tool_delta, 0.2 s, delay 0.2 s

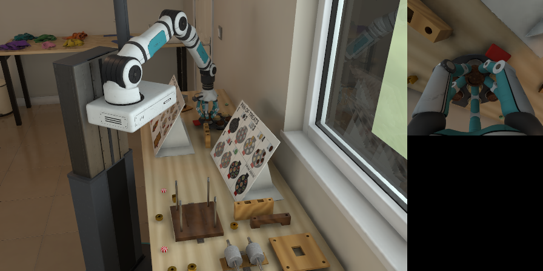R 19 847 1898, 0 100 0, 15 0 99, 35, tips 0 -25 146, 24 -8 146, 15 21 147, -15 21 147, -24 -8 146. Base. Camera 1773, 0 46 89, 100 0 0

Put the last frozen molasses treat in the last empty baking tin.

R500500530500500500485t500501499i498501499m499499499r501498499l502500499 B500500500
